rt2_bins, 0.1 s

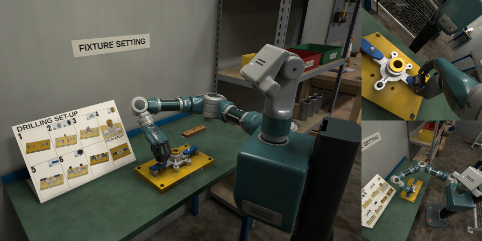R 494 -70 100, 0 1 -100, -98 18 0, 39, tips 15 20 125, 24 74 126, 6 74 126, -10 40 66, -22 39 59. Base. Camera -58 656 678, 48 -77 -42, -85 -53 0

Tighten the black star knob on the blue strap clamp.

0 128 128 128 128 128 85 197 128 130 128 128 127 128 128 127 128 128 128 128 128 128 128 128 128 128
